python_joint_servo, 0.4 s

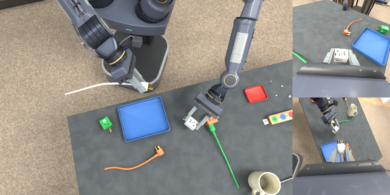R joints -30 52 22 64 -14 40 -67, 526 253 272, 24 66 -71, 85 20 48, 23. L joints 79 47 50 89 18 25 -95, 545 474 70, 77 -32 -55, -37 -93 1, 44. Torso joints 495. Camera 750 348 936, -27 -10 -96, -31 95 -1
right.servo_j([-0.522, 0.901, 0.379, 1.124, -0.241, 0.706, -1.176])
right.gripper.move(0.023)
left.servo_j([1.376, 0.819, 0.877, 1.560, 0.314, 0.441, -1.665])
left.gripper.move(0.044)
torso.move(0.495)

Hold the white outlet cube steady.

right.servo_j([-0.524, 0.902, 0.378, 1.122, -0.242, 0.707, -1.176])
right.gripper.move(0.000)
left.servo_j([1.315, 0.646, 0.799, 1.569, 0.410, 0.560, -1.353])
left.gripper.move(0.034)
